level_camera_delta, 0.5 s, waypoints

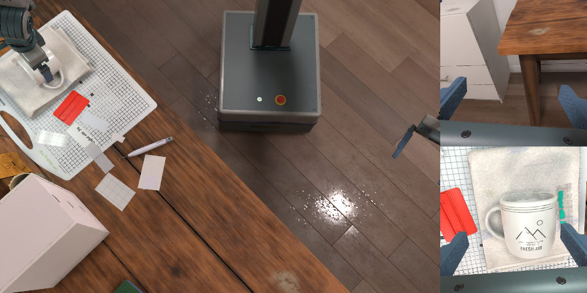R -508 1019 535, -19 98 4, -67 -16 73, 110. L 492 1008 238, -52 37 -77, -74 24 62, 110. Camera 1156, 0 96 28, 100 0 0

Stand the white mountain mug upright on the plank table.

R486505518507503497500 L500500500500500500500
